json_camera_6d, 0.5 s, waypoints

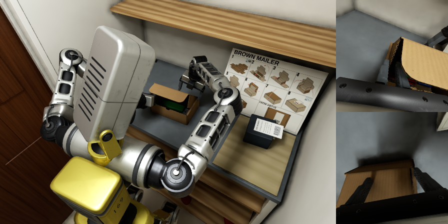R 111 -100 1094, -12 54 83, 87 46 -17, 101. L -74 -85 1077, 43 -24 87, 90 23 -38, 16. Base. Camera 838, -5 -68 -73
{"right": {"position": [0.111, -0.100, 1.094], "rotation": [0.475, -0.706, 0.525, 0.872, 0.460, -0.169], "gripper": 0.101}, "left": {"position": [-0.074, -0.085, 1.077], "rotation": [0.114, -0.942, -0.314, 0.897, 0.234, -0.376], "gripper": 0.016}, "base": [0.000, 0.000, 0.000]}

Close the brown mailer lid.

{"right": {"position": [0.111, -0.093, 1.100], "rotation": [0.464, -0.710, 0.529, 0.877, 0.452, -0.162], "gripper": 0.100}, "left": {"position": [-0.133, -0.115, 1.061], "rotation": [0.237, -0.955, -0.176, 0.883, 0.288, -0.370], "gripper": 0.016}, "base": [0.000, 0.000, 0.000]}
